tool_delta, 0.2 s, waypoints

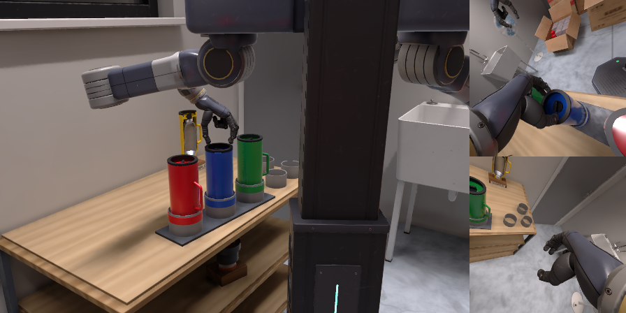R 399 254 1282, 0 100 0, -22 0 98, 43, tips 15 17 124, 24 76 125, 6 76 125, -10 40 66, -22 39 59. L -54 353 1248, 1 100 0, -100 1 -8, 53, tips 16 -16 125, 23 -84 126, 6 -84 125, -10 -40 65, -21 -39 58. Base. Camera 615, 0 31 95, 100 1 0

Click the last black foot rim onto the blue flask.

R500500500500500500501t500500500i500500500m500500500r500500500l501500500 L500500500500500500511t500509500i500498500m500497501r500500502l500500502 B500500500
